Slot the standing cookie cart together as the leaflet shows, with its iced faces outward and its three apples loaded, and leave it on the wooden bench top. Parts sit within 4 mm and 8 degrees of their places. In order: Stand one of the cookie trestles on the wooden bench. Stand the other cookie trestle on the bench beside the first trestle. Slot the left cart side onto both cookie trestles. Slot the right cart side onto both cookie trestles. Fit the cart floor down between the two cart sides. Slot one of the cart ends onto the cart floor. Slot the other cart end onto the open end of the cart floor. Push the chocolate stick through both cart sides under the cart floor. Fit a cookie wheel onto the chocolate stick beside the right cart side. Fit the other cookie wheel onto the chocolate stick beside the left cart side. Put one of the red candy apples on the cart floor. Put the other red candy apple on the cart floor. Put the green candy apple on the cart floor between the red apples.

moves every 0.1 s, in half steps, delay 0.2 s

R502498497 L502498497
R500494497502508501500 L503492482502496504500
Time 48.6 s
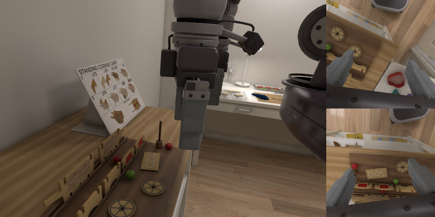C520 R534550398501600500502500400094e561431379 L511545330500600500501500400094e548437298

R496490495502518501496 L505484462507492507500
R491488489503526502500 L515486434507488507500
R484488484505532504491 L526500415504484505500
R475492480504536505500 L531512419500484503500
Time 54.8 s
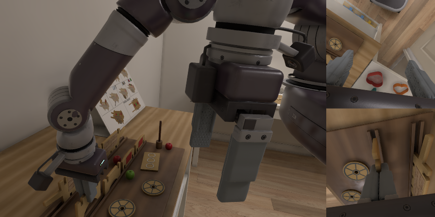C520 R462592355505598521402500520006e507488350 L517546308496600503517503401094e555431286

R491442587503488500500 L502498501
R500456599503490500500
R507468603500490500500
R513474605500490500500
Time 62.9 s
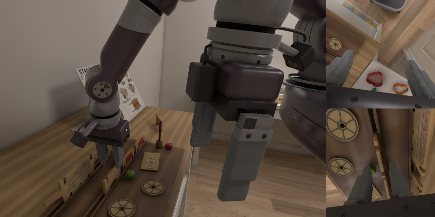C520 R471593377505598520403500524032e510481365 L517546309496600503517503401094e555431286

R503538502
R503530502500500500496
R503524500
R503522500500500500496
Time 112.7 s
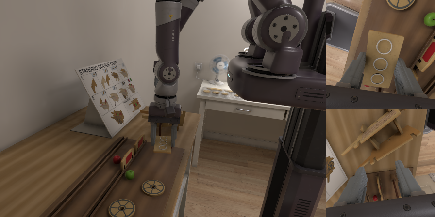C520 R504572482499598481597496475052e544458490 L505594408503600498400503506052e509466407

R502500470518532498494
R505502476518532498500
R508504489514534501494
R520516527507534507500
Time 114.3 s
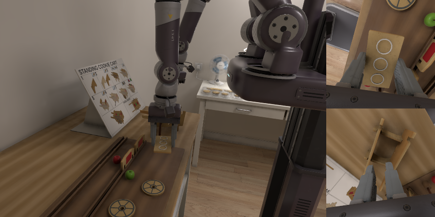C520 R513581492485599499565509425020e549459490 L505594408503600498400503506052e509466407

R552524517480532508500
R554530521480534508500e564536521
R544522507478530506500e536524521
R537514497476528502500e504508525
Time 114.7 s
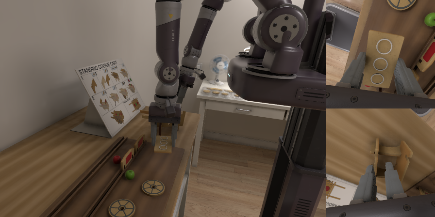C520 R524587497477597488542499409020e562466494 L505594408503600498400503506052e509466407

R531512498476528502500e499508529
R530512497476528502500e501510530
R525508496478528504500e501512530
R522506496477530505500e502514531
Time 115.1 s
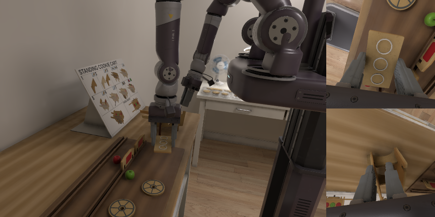C520 R530589496472593478525485404020e563469500 L505594408503600498400503506052e509466407

R520506497477530505500e504516532
R516504499477530505500e507516532
R513502502478530506500e508518533
R509502504478530506500e508518533
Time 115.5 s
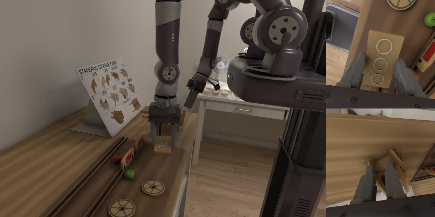C520 R534591496461586469501466406020e564472507 L505594408503600498400503506052e509466407

R505502506480530508500e508520533
R504502508480528508500e510522534
R505500511479530509500e513524537
R502500514480530510500
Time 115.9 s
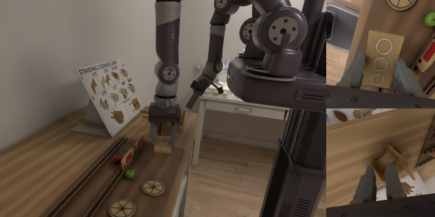C520 R535591497451580466486454413020e566476515 L505594408503600498400503506052e509466407

R498500516482530512500e515528538
R498500516482530514500e511530550
R499500519482530514500e508536560
R499500519482530514500e511540567
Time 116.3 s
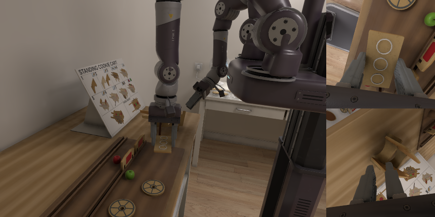C520 R534591501434568468470438427020e569482524 L505594408503600498400503506052e509466407

R497498518481528516500e465596682
R496498516482528519500e553526471
R493498513480534525500e562508417
R496490502477534528500e543496433
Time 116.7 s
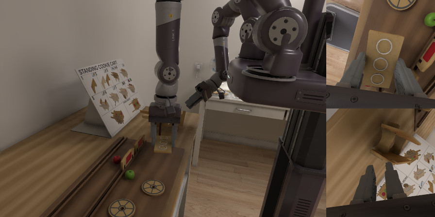C520 R533592505426560471465428440020e572489535 L505594408503600498400503506052e509466407

R495488496477532532500e511492485
R488492496471534541500e498490496
R485494487471530553500e497492500
R481490472466532564500e495488504
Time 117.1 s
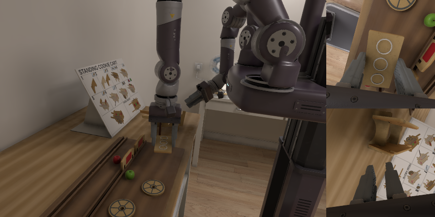C520 R533590507422558477456422455020e578488524 L506594407503600498400503506052e509466407

R483490458465532576500e507496510
R483488441461530588500e511498513
R480484422454526598500e514498515
R477480409444524605500e575530544
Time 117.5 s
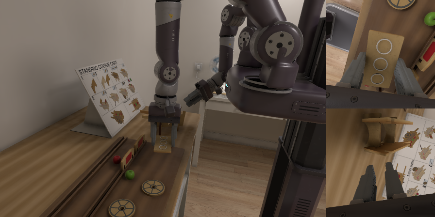C520 R532588505422558475450420468020e577486522 L505594408503600498400503506052e509466407

R474476395436524609500e491482496
R452478433450524617500e486484495
R440482457e484486496
Re485486497
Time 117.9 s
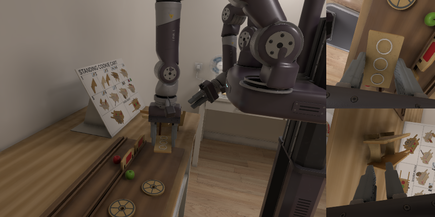C520 R537587496424559472446419478020e578485522 L505594408503600498400503506052e509466407

Re486484495
Re486484495
Re485484494
Re485484494
R501498498500500500500
hold
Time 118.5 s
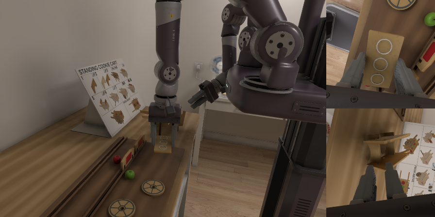C520 R537587496424559472446419478020e578485522 L505594408503600498400503506052e509466407

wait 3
R502500504
R503498530
R502498556e512496538
R501498570500498500500e508494555
R502498566500494497500e502492548
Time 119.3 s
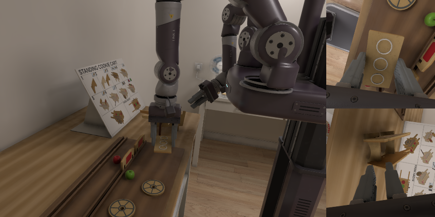C520 R537587502424558472446419478020e579485526 L505594408503600498400503506052e509466407

R504494542500484490500
R504492515501474486500
R505490504502470484500
R505488506504470481500
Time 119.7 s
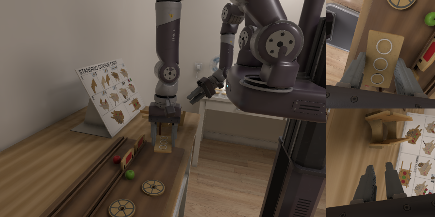C520 R537587512429562465444421474020e578481533 L505593408503600498400503506052e509466407

R507488515507472480500
R508490520510472480500
R507490527514474481500
R505488531517476480500
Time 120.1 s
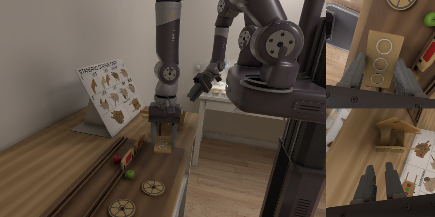C520 R538584515451573454441432456020e572474533 L505594408503600498400503506052e509466407

R505488533518478478500
R509490536519480477500
R515496533518486476500
R521500532517490473500
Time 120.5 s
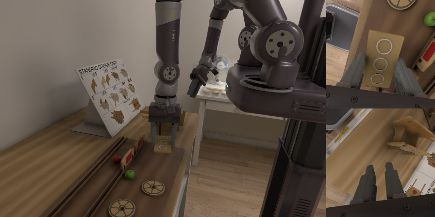C520 R539583522468584456440447440020e567466530 L505594408503600498400503506052e509466407

R520500537521492471500
R517498544524494473500
R508496550528496478500
R499492553530496482500
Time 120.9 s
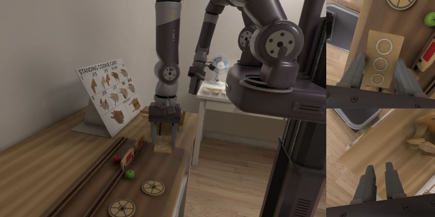C520 R543582530490594468437469429020e562462529 L505594408503600498400503506052e509466407

R484488560534498487500
R472490559535498496500
R459500550533496506500
R449512540530494517500
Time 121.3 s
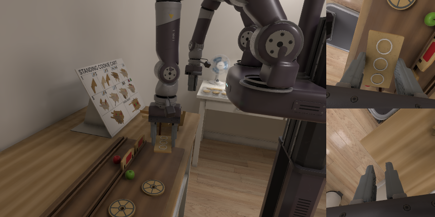C520 R540581544501600493436495423020e558460527 L505594408503600498400503506052e509466407

R448520531528492523500
R449520527527492524500
R448516524527494524500e478522504
R447512519526494526500e475522504
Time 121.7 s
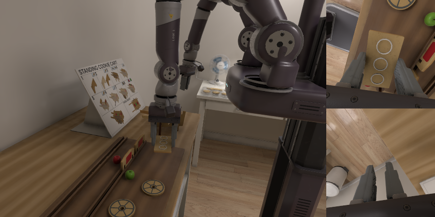C520 R529585552487598514441503420020e554463525 L505594408503600498400503506052e509466407

R447508516525492528500
R450504511524492525500
R460500508521494522500
R471498506516496516500
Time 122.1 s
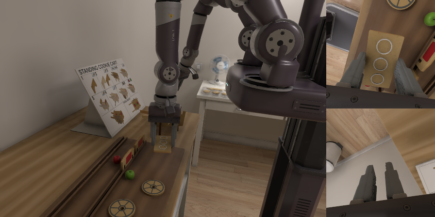C520 R517587556468590530444507417020e549468526 L505594408503600498400503506052e509466407

R488498503509498509500
R497498500
hold
hold
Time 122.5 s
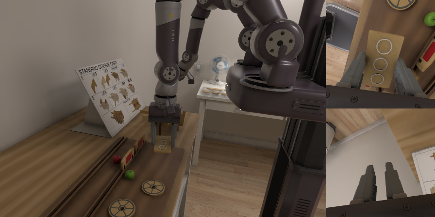C520 R512587557461585535445509417020e548470525 L505594408503600498400503506052e509466407

hold
B499500499
B494503489
B486508472
B479512459
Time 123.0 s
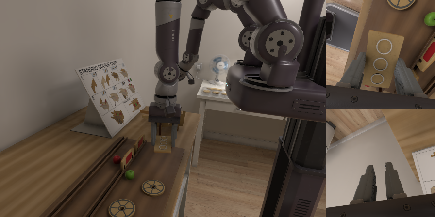C520 R514587558461585536444509418020e550470525 L505594409503600498400503507052e509466408

B477513456
B480511463
B489506480
R493504503500500500500
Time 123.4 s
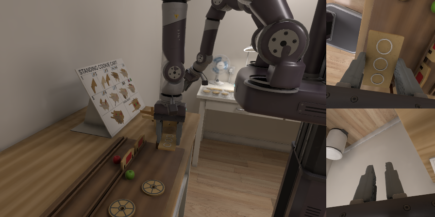C520 R540586558466585541434509426020e568470523 L512593412502600498402502519052e514466411

hold
hold
hold
hold
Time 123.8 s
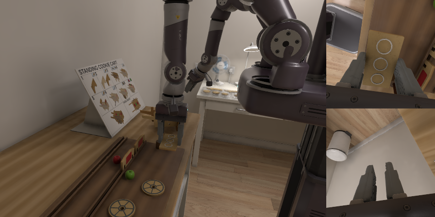C520 R538587560466585541434509426020e570471522 L510594413503600498402503520052e514466411

R506494495
hold
hold
hold
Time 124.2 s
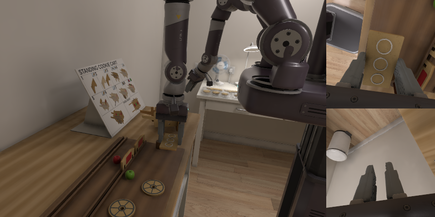C520 R539587559466585541434509426020e570471522 L511593412503600498402503520052e514466411

R501488486491500509500 L509474514500510500500
R499478470484500516500 L518448530503522500500
R500476466480500518500 L520446541503526500500
R498480464479502519500 L515454545503526500500
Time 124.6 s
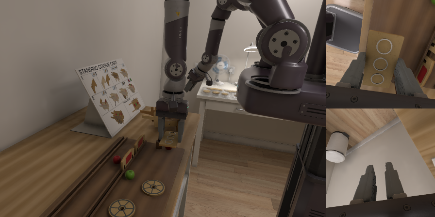C520 R538584555460585534433499425020e572468522 L512587417502600498404503530052e517461414

R497482463479502519500 L511460550504528498500
R497482453475500521500 L506462561502532497500
R497482446472500525500 L502464573502534497500
R499486440471500526500 L497472584503536500500
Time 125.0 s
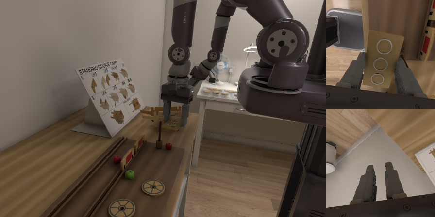C520 R538580547448583521434476429020e575465524 L514579429504600499413503550052e523453420

R500490438471500526500 L495484590506536499500
R500492438471500526500 L491496592506536499500
R498494434470500528500 L487504597506536499500
R497498436471500526500 L486512598504536498500
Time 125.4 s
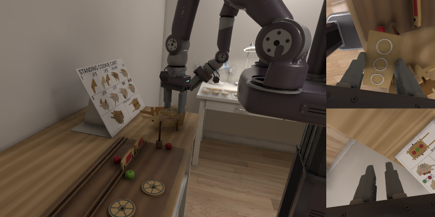C520 R538579534433574505440450437020e578466527 L513576448504600501430502571052e529453428

R498500434471500526500 L485520600504536498500
R498502434471502526500 L486524598504536498500
R496504433470502528500 L490528596506536499500
R496506433470500528500 L496530591506538499500
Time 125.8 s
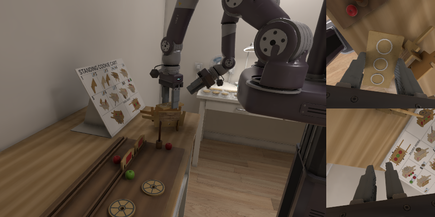C520 R537579522422562493449431449020e580474533 L510580467506600501448503585052e530462439

R495508435471500526500 L502526580504534501500
R491508437473500527500 L506520561504528501500
R490508439473502527500 L506514539503522500500
R487510439472502525500 L504506518503512500500
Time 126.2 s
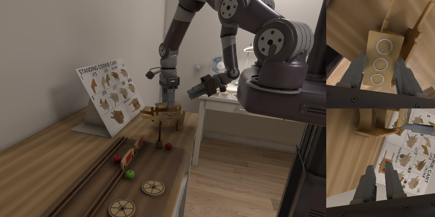C520 R535581509411543482465413466020e578490537 L510586484507600501470501596052e531473448

R485510442472500525500
R482512446471500526500
R481510452474502526500
R483508458478502521500
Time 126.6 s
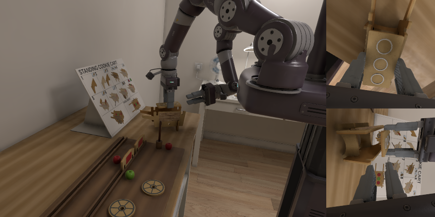C520 R531584496405518476484402489020e573509536 L511587487507600501476500597052e531475449

R488506469484500516500
R494502484493500507500 L502498497
hold
hold
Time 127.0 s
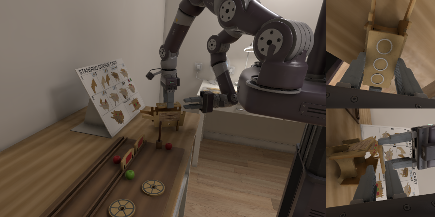C520 R528585491403507475493400498020e567520530 L511587487507600502475500597052e531475449

hold
hold
hold
R498500499
hold
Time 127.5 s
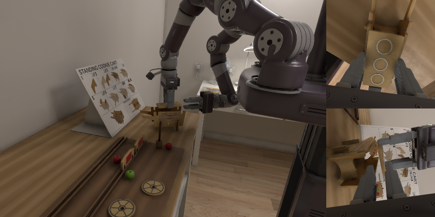C520 R528585491403507475493400498020e566520530 L511587487507600502475500597052e531475449

hold
R489496492499500502500
R477494488499500502497
R477494488
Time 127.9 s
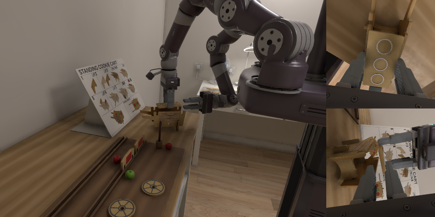C520 R527585491403507475493400499020e565520529 L511587487507600501475500597052e531475449

R481496489
R484498491
R487498493
R494498495
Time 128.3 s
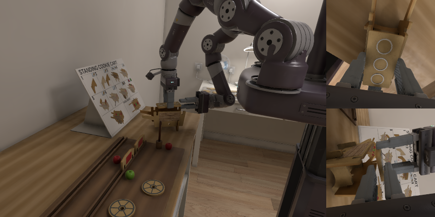C520 R522585489403507475493400499017e558519524 L511587487507600502475500597052e531475449

hold
hold
R501498498500500500497
hold
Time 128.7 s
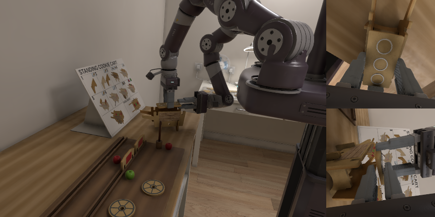C520 R521584489403507475493400499017e557518523 L511587487507600502475500597052e531475449

R501498498500500500497
hold
R500498497500500500497
hold
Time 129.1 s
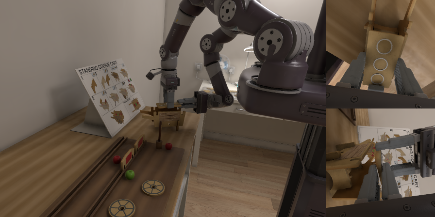C520 R521584489403507475493400499008e557518523 L511587487507600502475500597052e531475449

R501498496502500501497
hold
R501498498500500500500
hold
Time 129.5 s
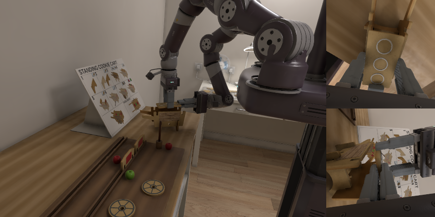C520 R521584489403506475494400499007e557519523 L511587487507600502476500597053e531475449

L501498498500500500507
hold
hold
R501500496
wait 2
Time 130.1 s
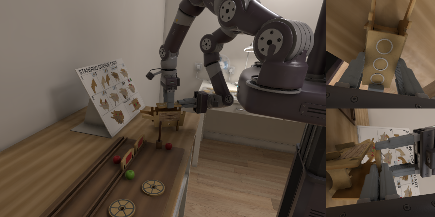C520 R521584489403506475494400499007e557519523 L511587487507600501476500597054e531475449

hold
L501498498500500500517
hold
hold
hold
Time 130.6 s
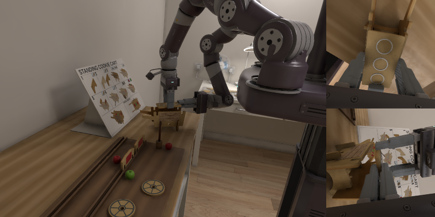C520 R521585489403506475494400499007e557519523 L511587487507600501476500597070e531475449

hold
hold
L501472496
L501448496500498500500
L502450497502490501500
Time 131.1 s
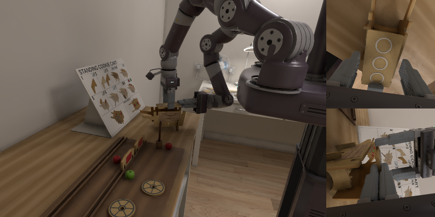C520 R521585489403506475494400499006e557519523 L511587487507600501476501597071e531473449

L501468498502480501500
R501498498491500499500 L500482500499470502500
R500500500481502496500 L498490503497466500500
R502500501472502495500 L498494503499464502500
